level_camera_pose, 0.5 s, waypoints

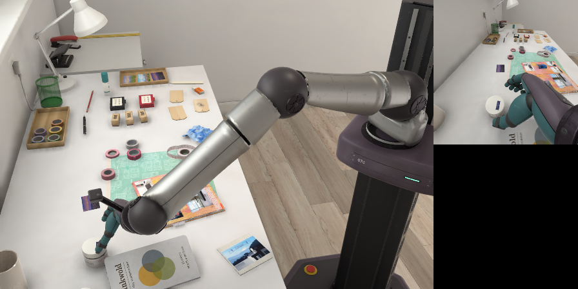R -265 776 775, -57 82 0, 0 0 100, 81, tips 15 -1 124, 21 95 125, 4 95 125, -12 96 122, -27 93 108. Camera 870, 0 56 83, 100 0 0
R434694444443582500500500600081t500500500i500500500m500500500r500500500l500500500

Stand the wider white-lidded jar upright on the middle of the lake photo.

R426709442443582500500500600082t500499500l499503498
